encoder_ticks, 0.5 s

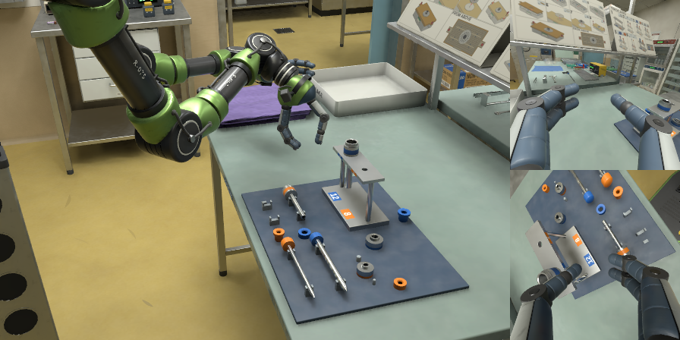R joints -28 21 86 -61 -97 -126, 575 -120 173, -1 -42 -91, -69 66 -30, 38, tips 0 -28 145, 12 27 147, -12 27 147. L joints 9 28 56 90 -93 -6, 733 102 242, 72 -70 0, -70 -72 0, 45, tips 0 32 145, 12 -31 146, -12 -31 146. Torso joints 739. Base. Camera -81 -1025 735, 43 75 -50, 86 -51 -2
1725,2284,3028,1360,948,615,38,0,-28,145,12,27,147,-12,27,147,2152,2366,2686,3068,986,1976,45,0,32,145,12,-31,146,-12,-31,146,739,0,0,2048

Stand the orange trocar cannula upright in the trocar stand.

1652,2347,2717,1352,1004,416,38,0,-29,145,12,27,147,-12,27,146,2152,2366,2685,3068,986,1976,46,0,31,146,12,-31,146,-12,-31,146,739,0,0,2048
